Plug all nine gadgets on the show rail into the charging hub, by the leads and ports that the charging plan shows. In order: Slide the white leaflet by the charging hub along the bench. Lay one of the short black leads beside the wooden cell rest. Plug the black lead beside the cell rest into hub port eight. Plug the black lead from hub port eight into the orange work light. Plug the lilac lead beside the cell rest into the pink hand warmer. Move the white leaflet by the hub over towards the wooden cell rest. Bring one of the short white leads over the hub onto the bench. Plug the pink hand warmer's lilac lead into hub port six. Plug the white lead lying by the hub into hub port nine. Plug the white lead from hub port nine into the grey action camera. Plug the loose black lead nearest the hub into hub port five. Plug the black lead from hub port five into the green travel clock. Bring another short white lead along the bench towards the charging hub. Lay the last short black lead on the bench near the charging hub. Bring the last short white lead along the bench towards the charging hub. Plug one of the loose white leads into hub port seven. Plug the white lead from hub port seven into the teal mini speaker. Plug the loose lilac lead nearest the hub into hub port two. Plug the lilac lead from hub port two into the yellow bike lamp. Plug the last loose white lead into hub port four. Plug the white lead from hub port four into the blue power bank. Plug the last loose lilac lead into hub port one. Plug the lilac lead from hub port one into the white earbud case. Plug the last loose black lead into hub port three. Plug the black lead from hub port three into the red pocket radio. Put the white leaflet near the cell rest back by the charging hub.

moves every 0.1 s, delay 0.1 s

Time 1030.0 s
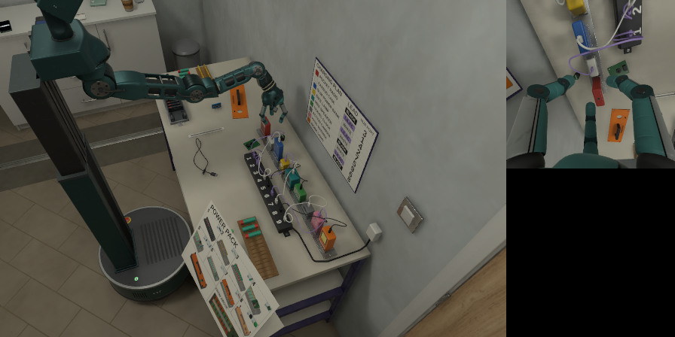C549 R523770558506600499410506542075t500453658i540523658m462522658e442719542

Rt500473494i526515494m473516494
Rt500486495
hold
hold
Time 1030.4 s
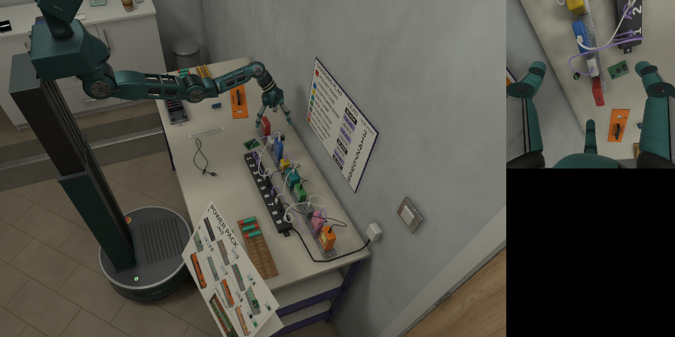C549 R523770558506600499409506542148t500417653i572542653m429541654e442719542

hold
hold
R497499498504506500500t500511500i495497500m504498499
R493499495509512499500t500514500i490494500m509495499
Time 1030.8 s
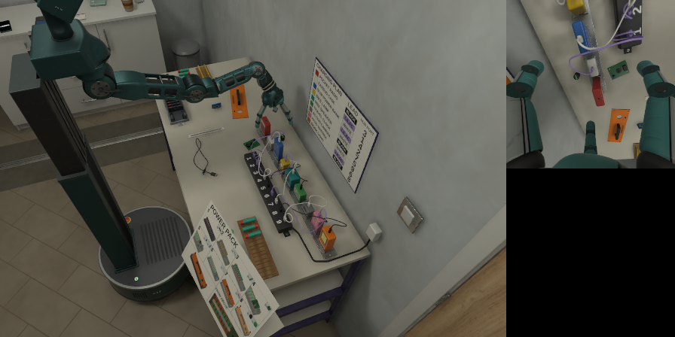C549 R522770558506600499410506543148t500416652i573542652m428542653e442719542

R488499492515519499500t500512500i490494500m509495500
R484498490519524499500t500507500i490494500m510494500
R481497487521526499500t500505500i490494500m510494500
R479498487521526499500t500504500i490494500m510494500
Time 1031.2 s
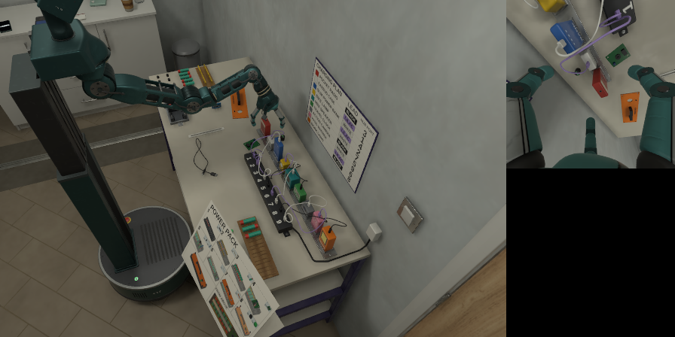C549 R517769555511597519426495567123t500431653i560535653m439535653e438730537

R477499486522527499500t500505500i490494500m510494500
R475499486522527498500t500506500i490494500m510494500
R474500486522526498500t500508500i490494500m510494500
R474500485522526498500t500508500i490494500m510494500
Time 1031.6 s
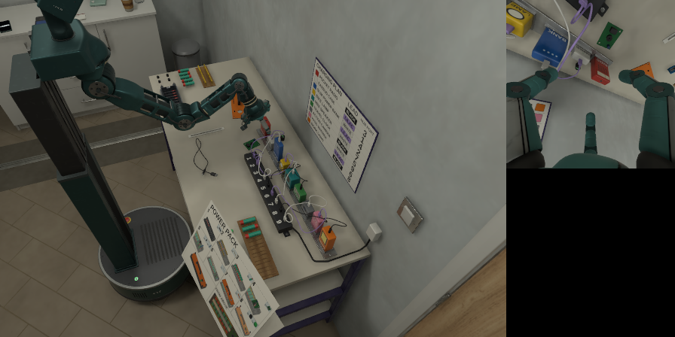C549 R508769550527587542455473585099t500437653i548528653m452528653e430744528

R474502485522527499500t500509500i490494496m510494497
R474503486521527499500t500508500i490494492m510494493
R474505486521527500500t500508500i490494488m510494489
R473506486521527500500t500510499i489494488m511494487
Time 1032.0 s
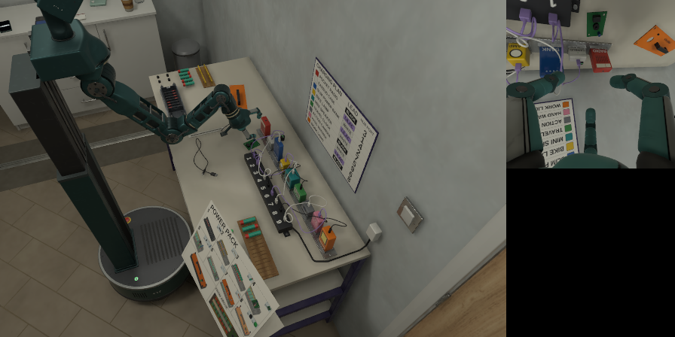C549 R498769545548571552488447584072t500448653i535520647m465520648e418757521

R474507485521527500500t500512493i490494491m510494490
R474508486521527501500t500512489i491495495m509495494
R475509486521527502500t500512486i492496498m508495498
R476510487520527503500t500512490i490494500m510494500
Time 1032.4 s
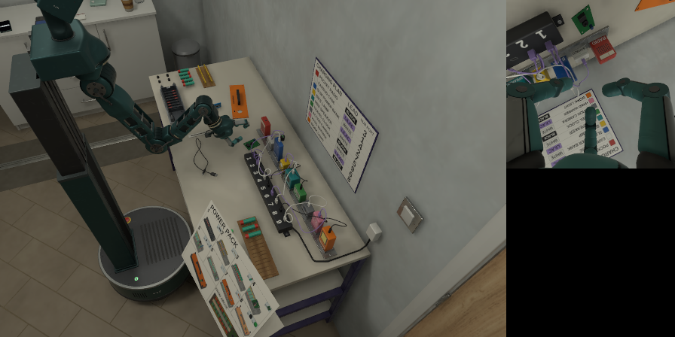C549 R487771538568556548518424563044t500463644i523513637m477514636e402766516

R477512487519528504500t500509494i496498500m506497500
R477513487519528505500t500507498i496497500m504498500
R478513487519528507500t500505500i497498500m503498500
R479514487519527508500t500504500
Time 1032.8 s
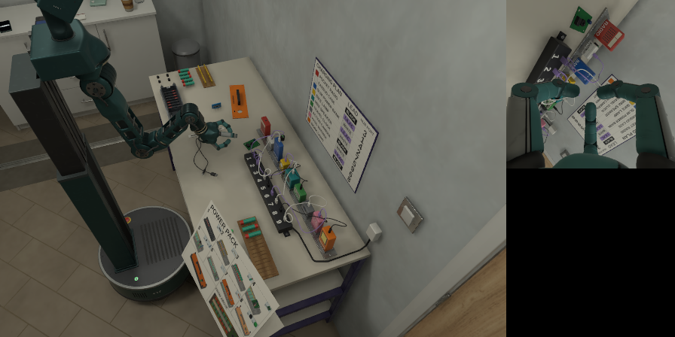C549 R478776533581549532541413528026t500474636i517510637m484509636e387771514

R480515488519527509500t500506500
R481516488518528510500t500506500
R482517489517528511500t500505500
R483518490517527512500t500500499i499499499m501499499
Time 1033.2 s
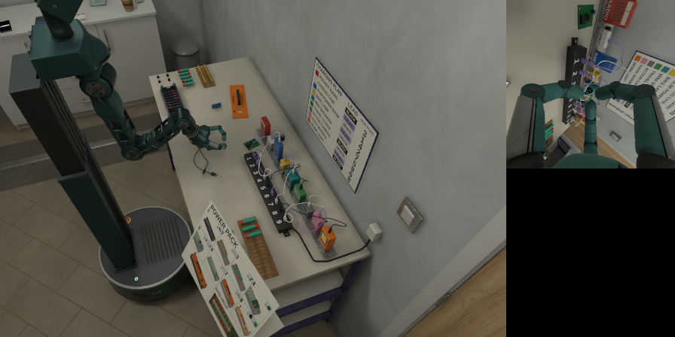C549 R469782527583554512555418485018t500481636i514508637m486508637e377773513

R484519490517527513500t500502498i496498497m504498497
R485520490516527514500t500502500i501500500m499500500
R486520491515527515500i501501501m499501501
R487520492515526516500
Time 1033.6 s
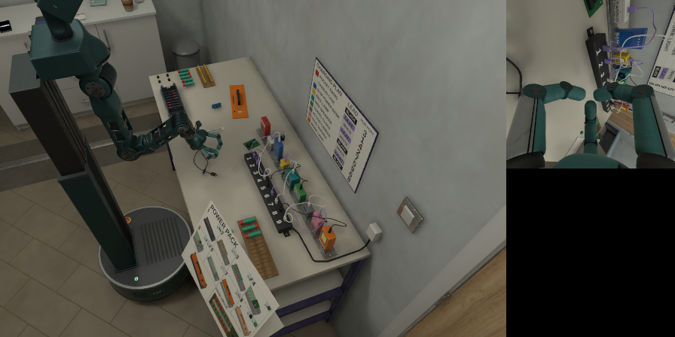C549 R462791522573568496555437445014t500483635i513507635m487507635e373773512

R488520493515526517500
R488520493514526517500
R489519493514526518500
R489518494513525518500
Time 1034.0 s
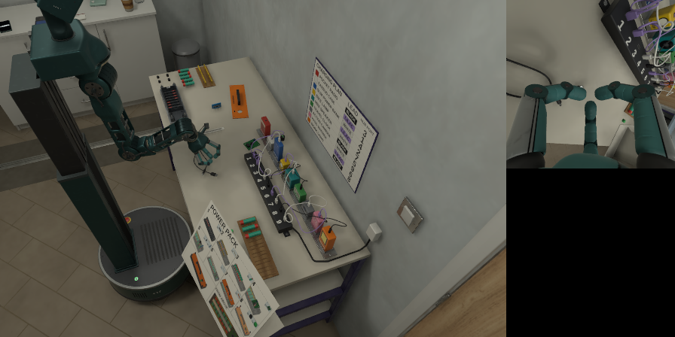C549 R457800519551585488541464416016t500484636i514508637m486508637e375773512

R491515495511522516500
R492512496509518514500
R494508497507514510500
R496505498504509507500
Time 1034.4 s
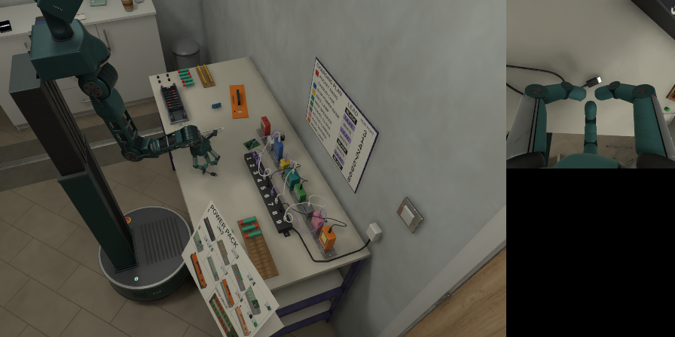C549 R452806517527596490519485403016t500484636i514508637m486508637e378773511

R498503499502505504500
R499501500501503502500
hold
hold
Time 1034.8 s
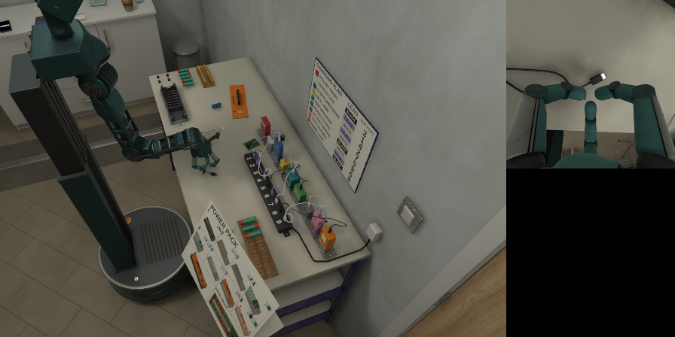C549 R451807517521597491512488401016t500484636i514508637m486508637e380773511

hold
R502507499501503501500
R504514497502506503500
R505518496502508504500
R505517497502508503500
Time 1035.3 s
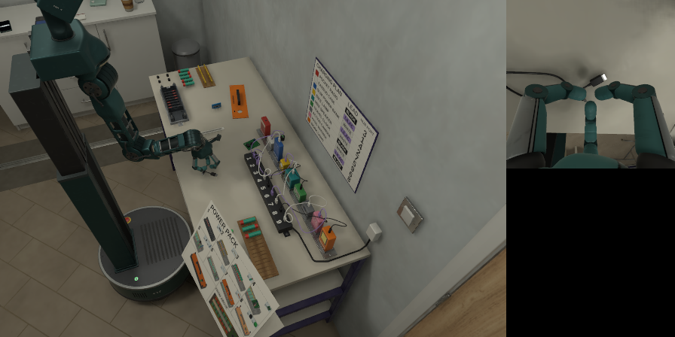C549 R452810517519598492508490401016t500484636i514508637m486508637e380773511

R503517498501505502500
R501517499
R500513500
R499510500
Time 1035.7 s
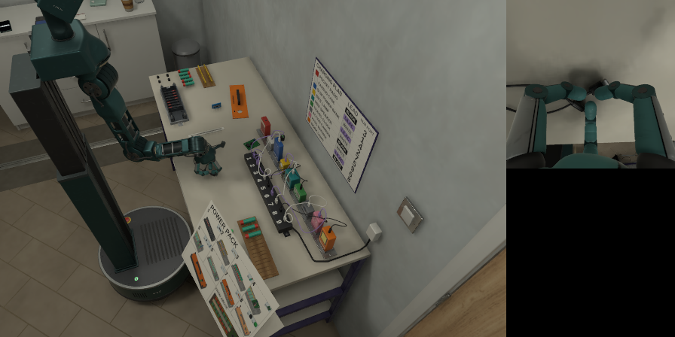C549 R453817516515599492501492400016t500484636i514508637m486508637e381772510

R500509500
R499511500
hold
Ri502501505
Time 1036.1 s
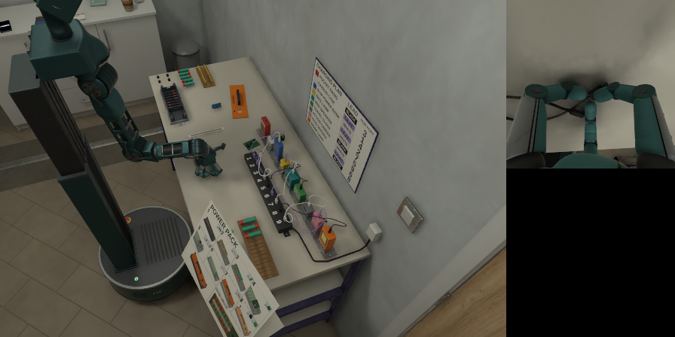C549 R454820515516598492501492400014t500484636i513507633m486508636e380772510

Ri503502506
Rt500500501i503502507
hold
Ri505503507
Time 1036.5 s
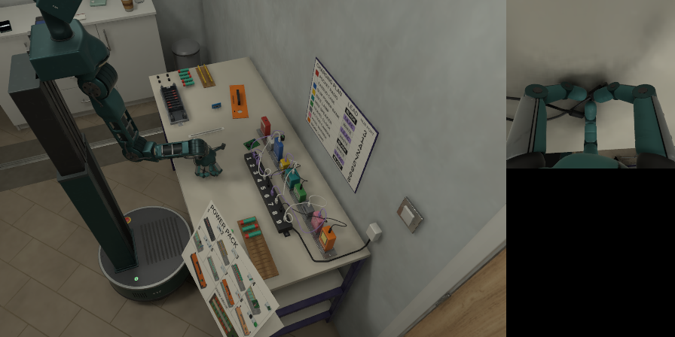C549 R454820516516598492501492400014t500484636i512507633m487508636e380773510

R498509501t500504501i500500505m503498501
Ri499500504
Rt500504501m503498501
Rt500499500m499500501
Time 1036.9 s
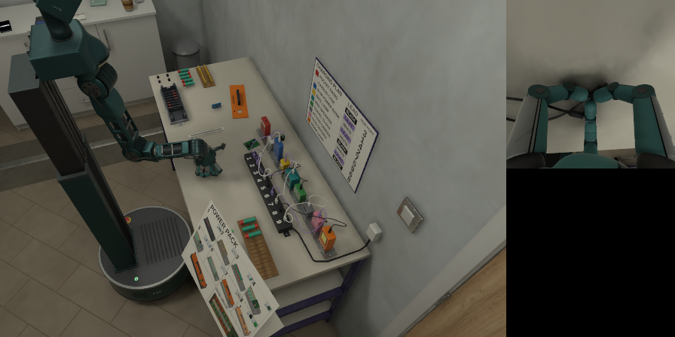C549 R454820516516598492501492400010t500487636i512507633m488507636e380773511

Ri499500504
hold
hold
Ri500500505
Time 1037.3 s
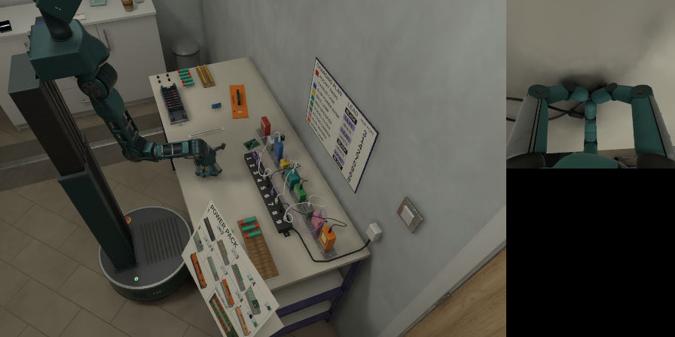C549 R454820516516598492501492400009t500487636i510506632m488507636e380773511

hold
Rt500503498i500500502m504498497
Rt500509494i493496497m512493491
Rt500515490i487492491m519489484
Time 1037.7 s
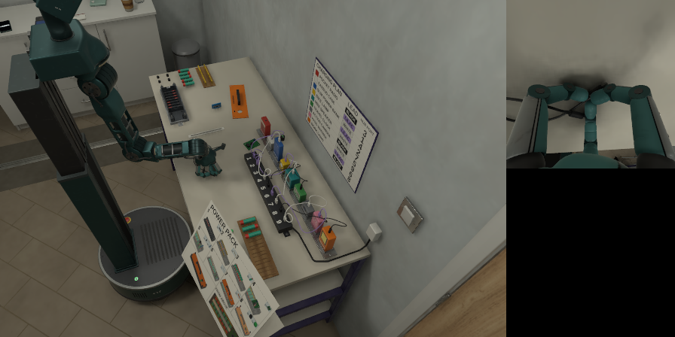C549 R454820516516598492501492400007t500487636i508505631m488507635e380773510

Rt500515489i486492491m520489483
Rt500514490
Rt500513491m518490485
R499507500500501501500
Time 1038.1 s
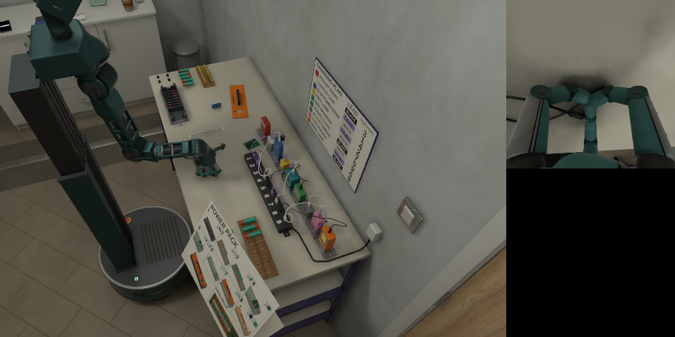C549 R453820516516598492502492400001t500491633i505503628m491505634e380773511

R499505500i487493492m518490484
R499503500t500514490
R500500500m518489483
R500498500i486492491
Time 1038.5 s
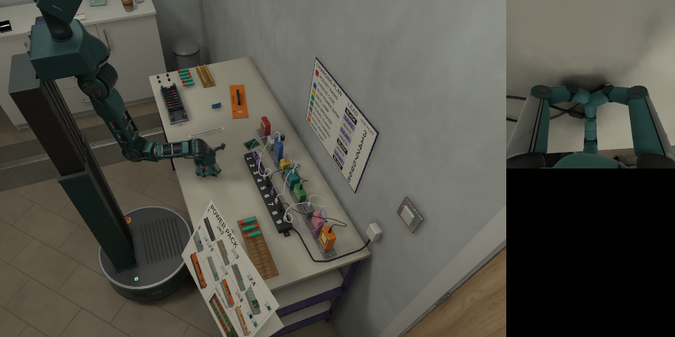C549 R453820516515598492501492400000t500491634i506503629m492505634e380773511

R500494500t500497502i502501507m498501502
R499490500
R499486500i500500505
R500482500i498499502
